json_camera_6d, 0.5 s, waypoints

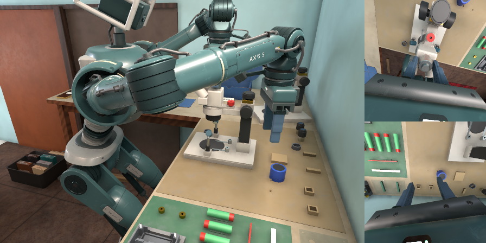R 218 23 618, 1 91 42, 5 -42 91, 58. L 110 -128 810, -1 91 42, -27 40 -88, 37. Base. Camera 472, -1 -91 -41
{"right": {"position": [0.218, 0.023, 0.618], "rotation": [-0.999, -0.011, 0.051, 0.051, -0.417, 0.907], "gripper": 0.058}, "left": {"position": [0.110, -0.128, 0.810], "rotation": [0.963, 0.125, -0.239, -0.269, 0.401, -0.876], "gripper": 0.037}, "base": [0.000, 0.000, 0.000]}

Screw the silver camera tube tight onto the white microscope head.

{"right": {"position": [0.218, 0.023, 0.618], "rotation": [-0.999, -0.011, 0.051, 0.051, -0.417, 0.907], "gripper": 0.058}, "left": {"position": [0.110, -0.128, 0.811], "rotation": [0.670, -0.298, 0.680, 0.742, 0.256, -0.619], "gripper": 0.037}, "base": [0.000, 0.000, 0.000]}
